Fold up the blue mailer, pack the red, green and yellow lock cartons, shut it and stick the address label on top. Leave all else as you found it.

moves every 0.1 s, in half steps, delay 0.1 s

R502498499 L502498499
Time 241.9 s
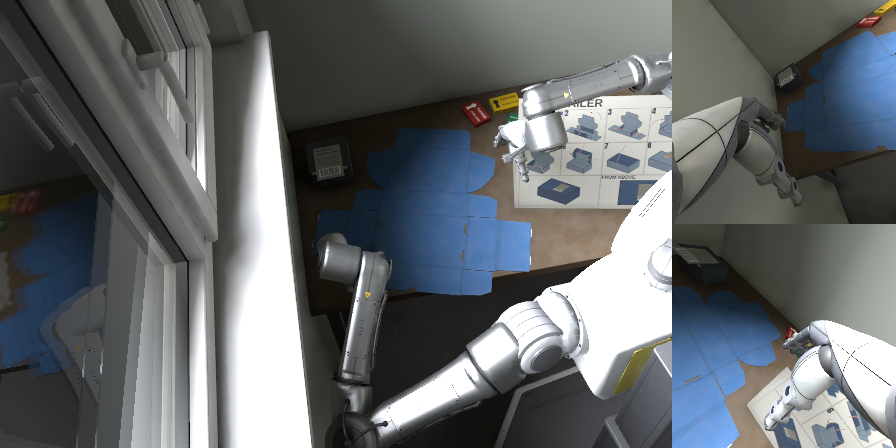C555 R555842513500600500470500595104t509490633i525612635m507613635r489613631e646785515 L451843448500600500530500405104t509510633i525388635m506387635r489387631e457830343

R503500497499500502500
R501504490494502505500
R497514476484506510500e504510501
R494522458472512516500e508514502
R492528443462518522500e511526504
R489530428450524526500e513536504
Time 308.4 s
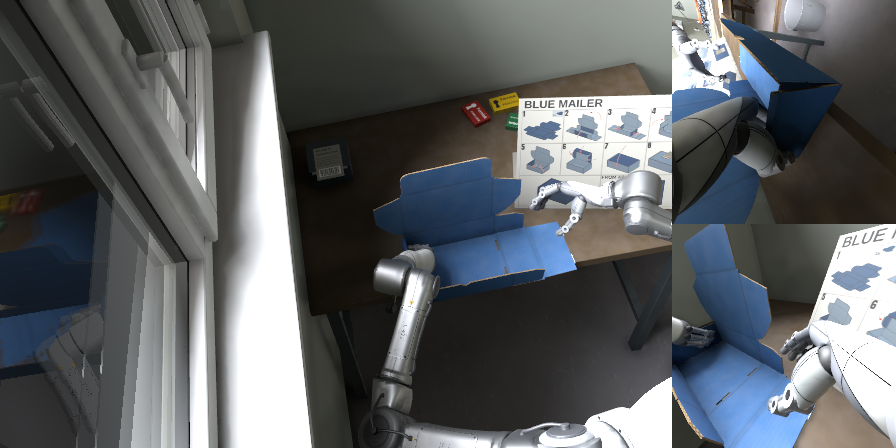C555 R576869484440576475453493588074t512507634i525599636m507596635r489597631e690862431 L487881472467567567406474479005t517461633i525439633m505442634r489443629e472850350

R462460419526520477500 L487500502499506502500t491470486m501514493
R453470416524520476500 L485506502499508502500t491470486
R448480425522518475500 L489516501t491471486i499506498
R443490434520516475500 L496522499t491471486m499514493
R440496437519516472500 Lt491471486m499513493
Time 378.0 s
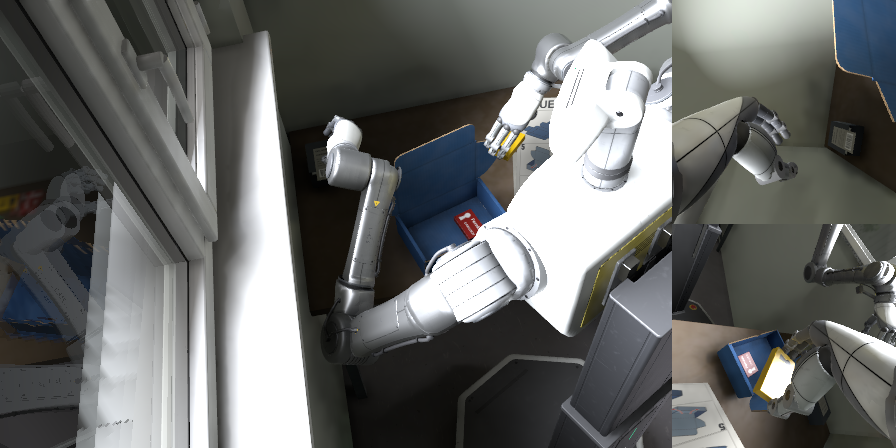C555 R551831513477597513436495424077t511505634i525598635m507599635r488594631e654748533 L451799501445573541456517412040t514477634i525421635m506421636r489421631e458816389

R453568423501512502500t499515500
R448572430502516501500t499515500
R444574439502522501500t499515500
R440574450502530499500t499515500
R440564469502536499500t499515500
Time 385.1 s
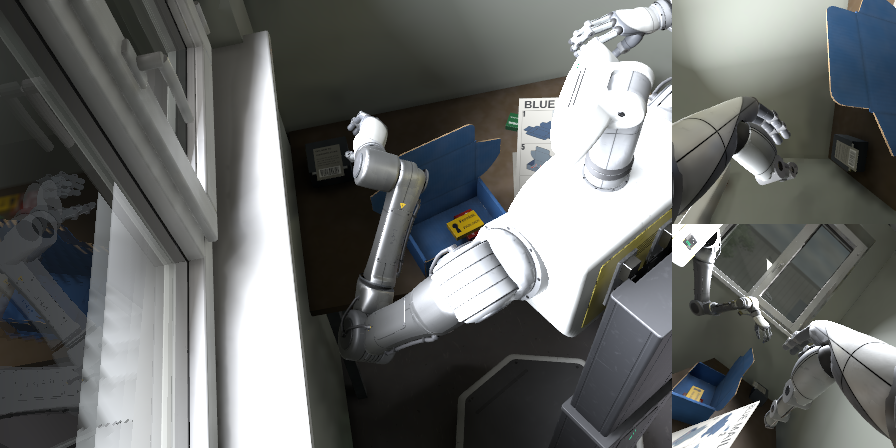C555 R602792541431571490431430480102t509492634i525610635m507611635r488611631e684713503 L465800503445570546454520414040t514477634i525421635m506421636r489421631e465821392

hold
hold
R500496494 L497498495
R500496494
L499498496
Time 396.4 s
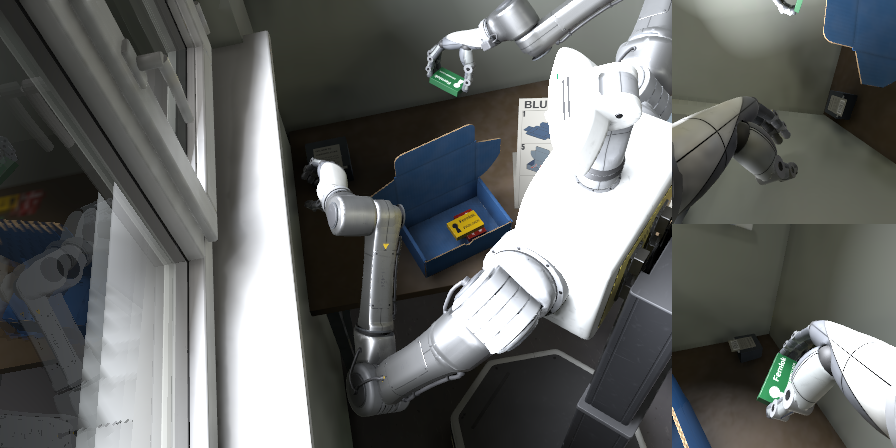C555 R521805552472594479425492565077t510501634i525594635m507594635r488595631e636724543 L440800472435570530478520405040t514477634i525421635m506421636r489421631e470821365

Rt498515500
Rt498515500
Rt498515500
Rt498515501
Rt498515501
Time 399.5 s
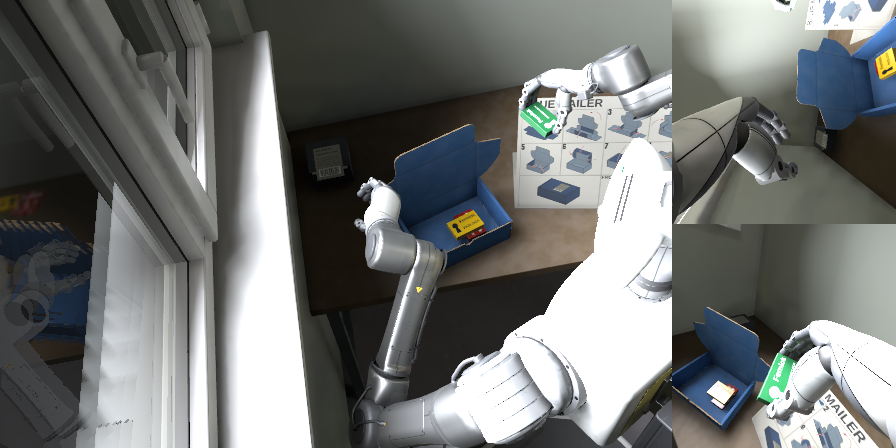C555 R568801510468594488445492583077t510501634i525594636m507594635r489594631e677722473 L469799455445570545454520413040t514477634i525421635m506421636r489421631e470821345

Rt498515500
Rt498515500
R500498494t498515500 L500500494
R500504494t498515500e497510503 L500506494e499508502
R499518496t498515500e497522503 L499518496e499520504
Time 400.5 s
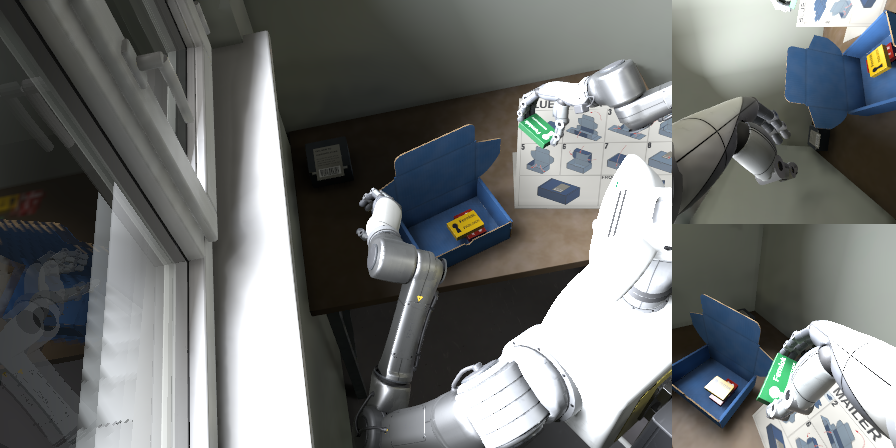C555 R568813511468594488445492583077t510501634i525594636m507594635r489594631e677732473 L469811456445570545454520413040t514477634i525421635m506421636r489421631e470830345

R499540496t498515500e497546503 L499542496e500542500
R501538496t498515500e498542501 L499538496e499540502
R501538498t498515500e497542503 L499538496e499540502
R499538498t498515500e497542503 L499540498e499540502
R499536496t498515500e497542503 L499538498e499540504
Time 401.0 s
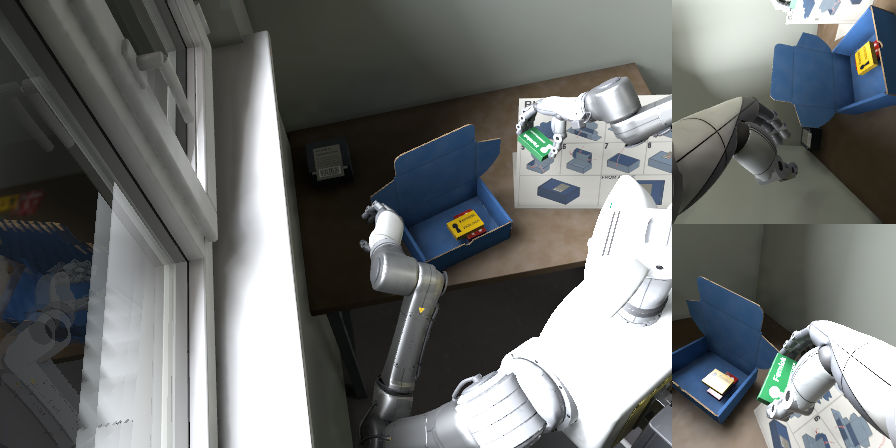C555 R568825511468594488445492583077t510501634i525594636m507594635r489594631e677744473 L469822456445570545454520413040t514477634i525421635m506421636r489421631e471841344

R499536496t498515501e498542501 L501538498e499540504
R501536496t498515501r499498500e498542501 L501538496e499540504
R501540498t498515501e497544503 L499540496e499542502
R501542498t498515500e497546503 L499542496e499542502
R499540496t498515500e497544503 L499542498e499542502
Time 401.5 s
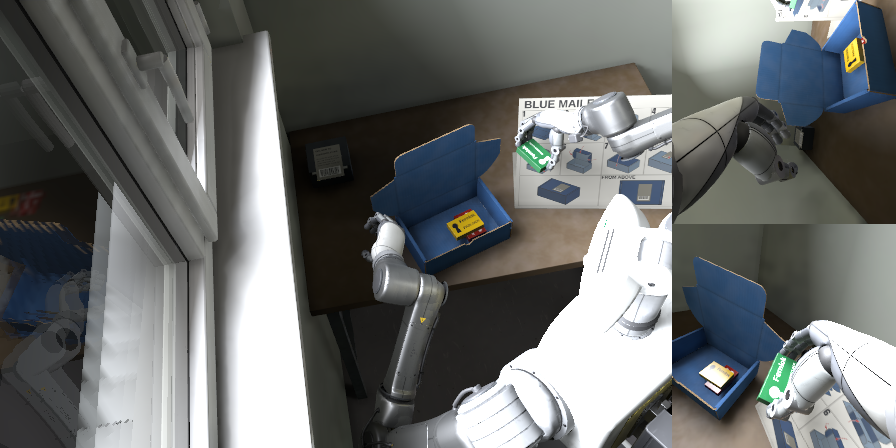C555 R568836511468594488445492583077t510501634i525594636m507594635r488594631e677754473 L469833456445570545454520413040t514477634i525421635m506421636r489421631e471853344

R499538496t498515500e498542501 L499540498e499540504
R499532498t498515500e498540501 L501532498e496538507
R501522498t498515500e500534500 L501524496e495534511
R501508496t498515500
R499500496t498515500r501498500
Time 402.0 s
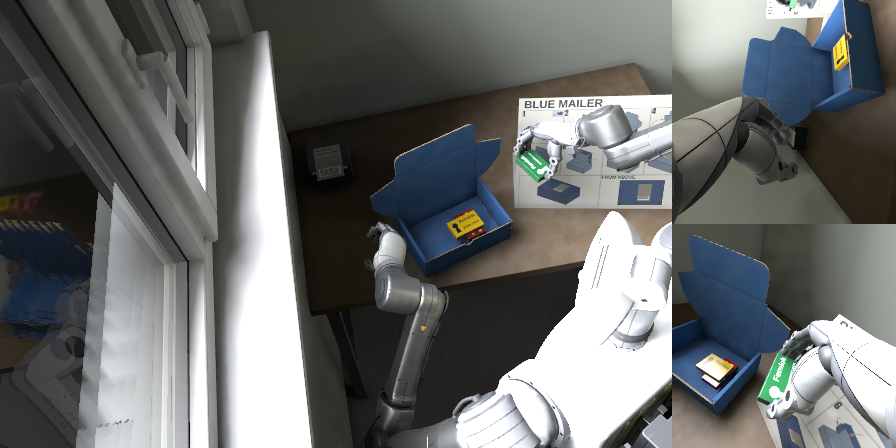C555 R568845511469594488445492583077t510501634i525594636m507594635r488595631e677765473 L469843456445570545454520413040t514477634i525421635m506421636r489421631e470863345

Rt498515500
Rt498515500
Rt498515501
Rt498515501
R476504482500500506500t498515501
R443514460498498512500t498515500
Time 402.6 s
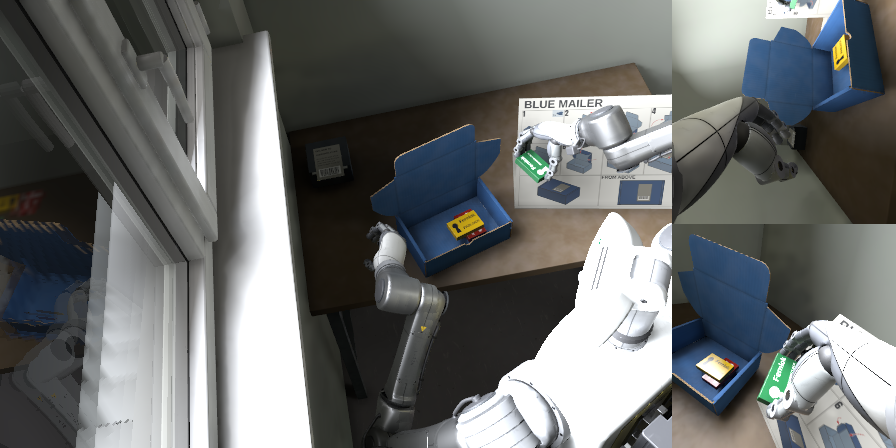C555 R568845511468594488445492583077t510501634i525594636m507594635r489595631e677765473 L469842456445570545454520413040t514477634i525421635m506421636r489421631e470864346

R421524444498500512500t498515500 L499500498
R415528442498502508500t498515500
R415530444t498515500e437568550
R414532446500504500500t498515500e420568551
R413530450499506496500t498515500
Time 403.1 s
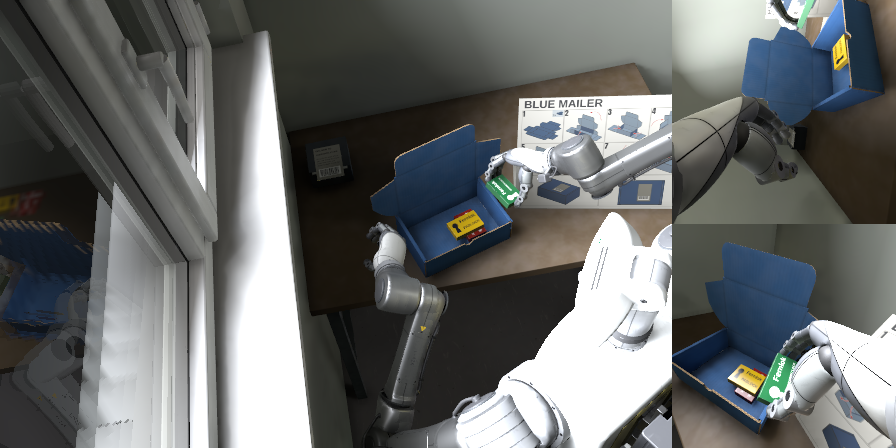C555 R544853496461591487447489584077t510501634i525594636m507594635r489595631e662784485 L469842456445570545454520413040t514477634i525421635m506421636r489421631e470864346

R410528453500508492500t498515500
R405524460502510488500t498515500
R402520466500510485500t498515501e367542539
R397512475501512484500t498515501e352522532
R394506484502512480500t498515501
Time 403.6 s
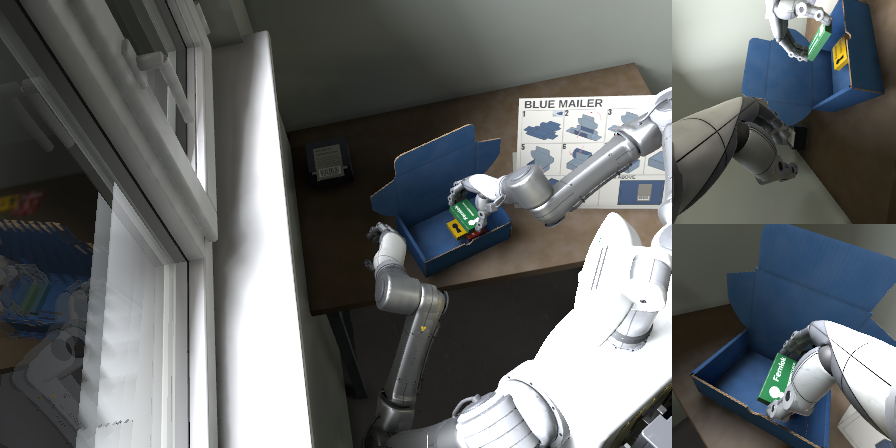C555 R522859488469595489453495588077t510501634i525594636m507594635r489595631e638796494 L469842456445570545454520413040t514477634i525421635m506421636r489421631e470864346

R413498492501512482500t498515500
R440494498500510485500t498515500
R470492501500506492500t498515500r499498500
R491494501t498515500
Rt498515500
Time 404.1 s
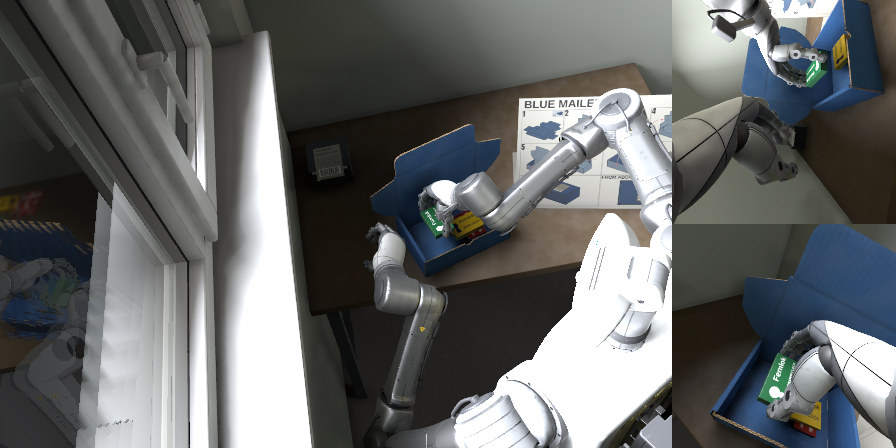C555 R505859487481598492460500592077t510501634i525594636m507594635r489595631e609797497 L469842456445570545454520413040t514477634i525421635m506421636r489421631e470864346

Rt498515500
Rt498515500
Rt498515500
Rt498515500
R502500501t498515501
Rt498515501r501498500
Rt497515501
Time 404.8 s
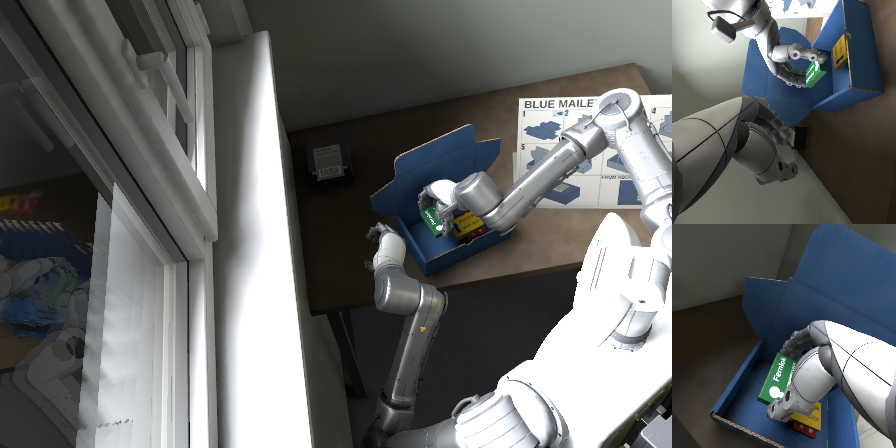C555 R505860487481598492460500592077t510501634i525594636m507594635r488595631e609797497 L469842456445570545454520413040t514477634i525421635m506421636r489421631e470864345

Rt497515500
Rt497515500
R502506499t497515500
R499534502502502501500t497515500e493520496
R497562503t497515500e488538492
R498574501500502500500t497515500e491548489
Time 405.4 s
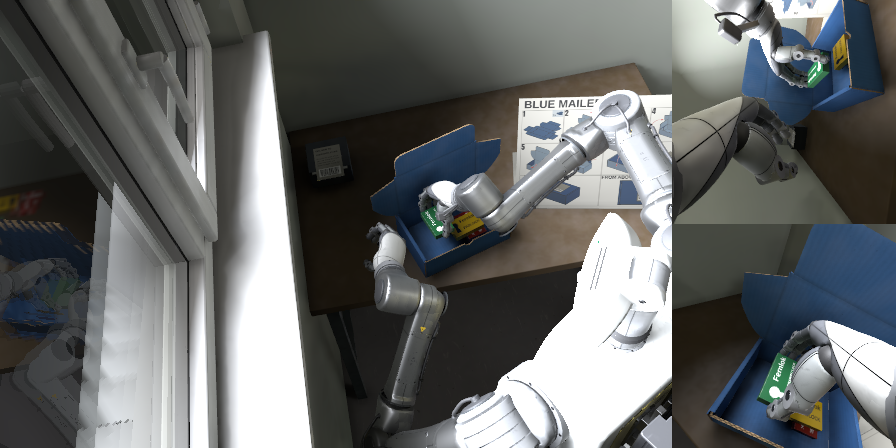C555 R505863488481598492461499592077t510501634i525594636m507594635r489595631e609798497 L469842456445570545454520413040t514477634i525421635m506421636r489421631e470864345

R502572499t497515500e495548488
R502568499t498515500e495544488
R502560499t498515500
R501546498t498515500
R501528498t498515500
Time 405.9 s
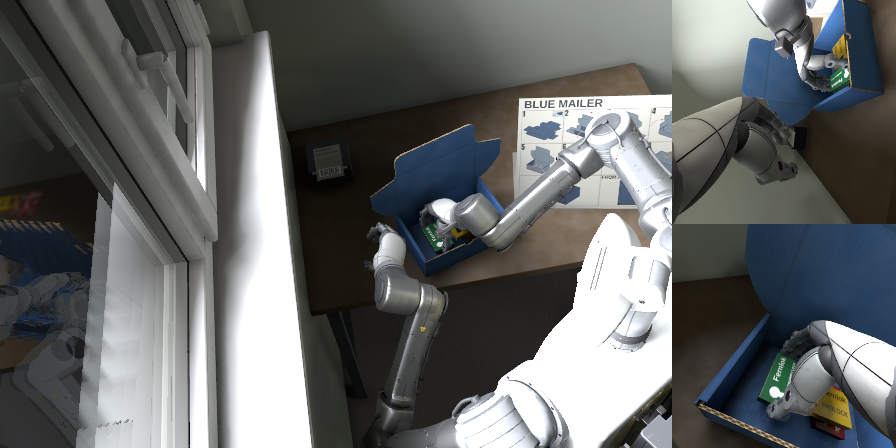C555 R505882488481598492461500592077t511501634i525594636m507594635r489595631e607810494 L469842456445570545454520413040t514477634i525421635m506421636r489421631e470864346

R501512496t498515500
Rt498515501
Rt498515501
Rt498515500r499498500
Rt498510500i500494500m500498500r500498500 L502498501t500498500i500502500m500503500r500503500
Rt500502500i500499500m500499500r500499500 L505498504t500497500i500501500m500501500
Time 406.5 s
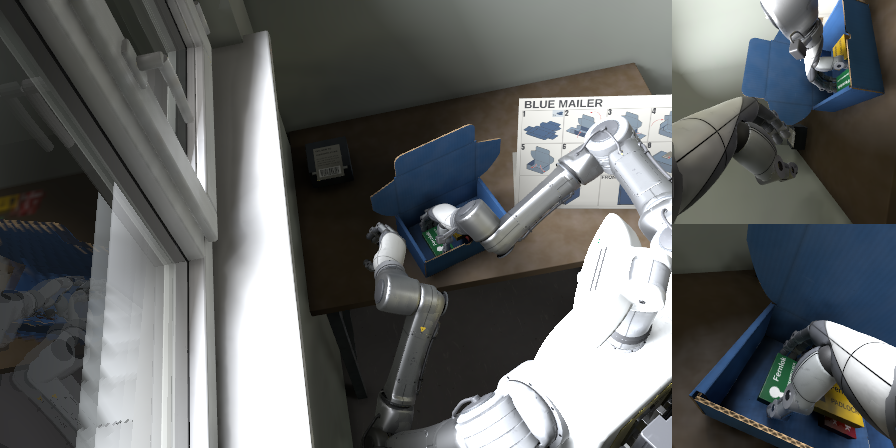C555 R505886488481598492461499592077t510501634i525594636m507594635r489595631e607813493 L469842456445570545454520413040t514477634i525421635m506421636r489421631e470864346

Rt500499500i500501500m500501500r500501500 L506498506t500499500m500501500r500501500
R501498498r500501500 Lm500501500r500501500
Ri500501500m500501500r500501500 Lt500496499i500502499m500503499
R501496498t500499500i500501500m500501500r500502500 L501498498501500498500t500499500i500502500m500501500
R501490498t499497500i500504500m500504500r500504500 Lt500497500i500501500m500501500
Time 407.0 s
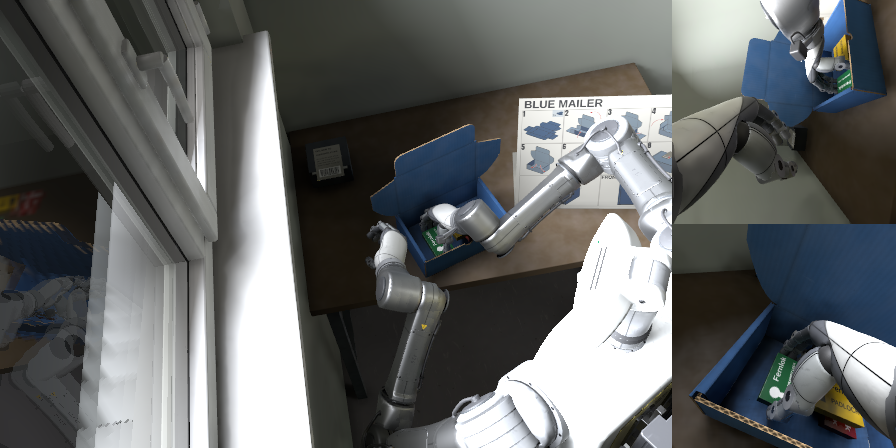C555 R505886488481598492461499592081t510499633i526596635m507596635r489596631e607813493 L470842457445570545454520413035t514475634i525423635m506424635r489424631e470864347

R500472500t499493500i500510500m500510500r500510500 Lt500494499i500503500m500502500r500499500
R500450500t499492500i499509501m500512500r500511500e499466510 Lt500501500i500501500m500499500
R501428498t499496500i499508500r500509500e500450515 Lm500499500
R502414499
R502408499t500502501 Li500499500
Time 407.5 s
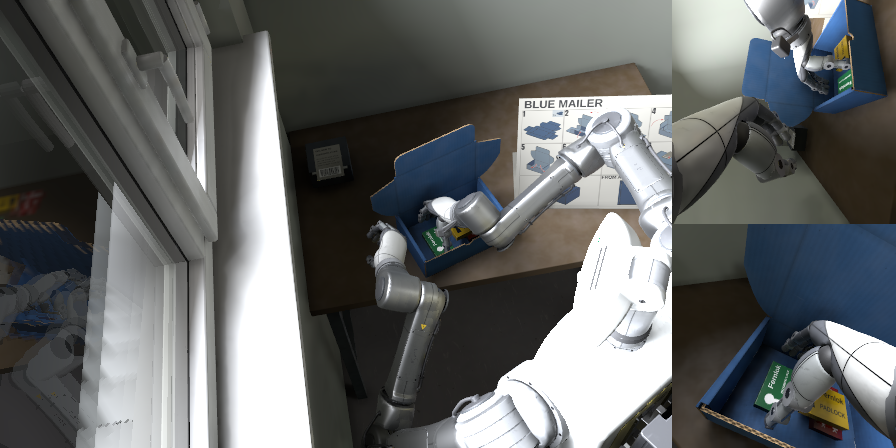C555 R505876488480598492461499592101t509491633i525607636m507608636r489608632e608807495 L469842457446571546454521413032t515473634i525425635m506425635r489423631e470864347

R502416494500502500500i500501500
R505448483497508503500t500502500e498472506
R514472483493510504500
R524474505489506501500
R526470525486500498500
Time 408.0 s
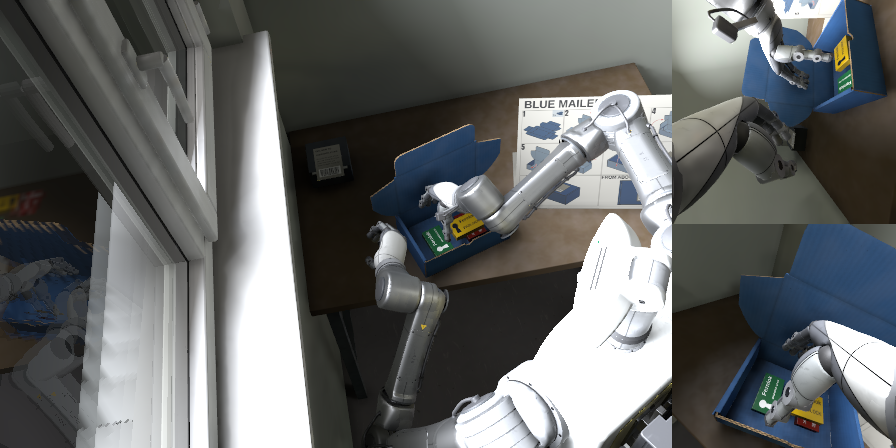C555 R506860486478597491466501594100t509493634i525609636m507609635r489610632e609797497 L469842457446571546454521413034t515474634i525424635m506424635r489423631e470864347

R518478522489496496500
R508490509493496496500
R500496500497498497500
hold
R501498498
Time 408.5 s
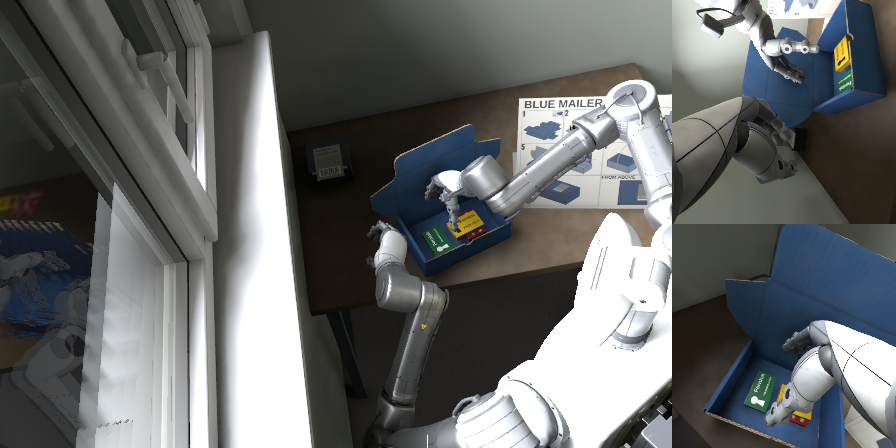C555 R510855490481597483464510593100t509493633i525609636m507609635r489610632e615792498 L470842457446571546454521413034t515474634i525424635m506424635r489423631e470864347

hold
hold
hold
L502500499
hold
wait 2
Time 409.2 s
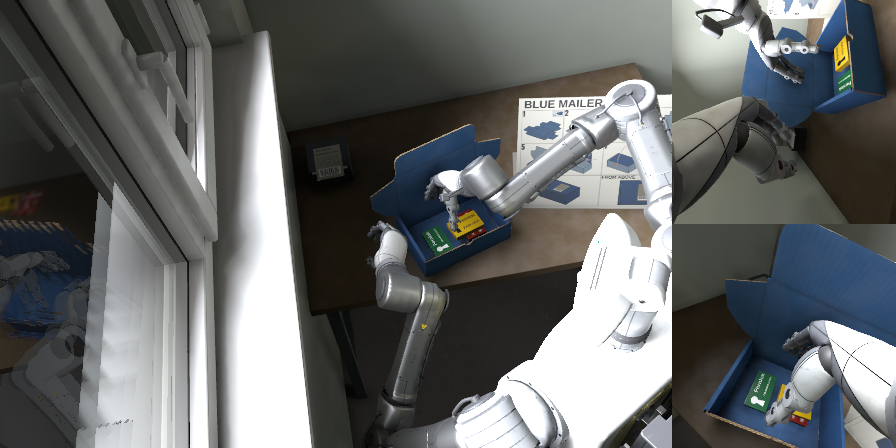C555 R510855490481597483465510593100t509493633i525609636m507609635r489610632e615792498 L470843457446571546454521413034t515474634i525424635m506424635r489423631e471864347

B494500499
B482500495
B466500491
B453499487
B445499485
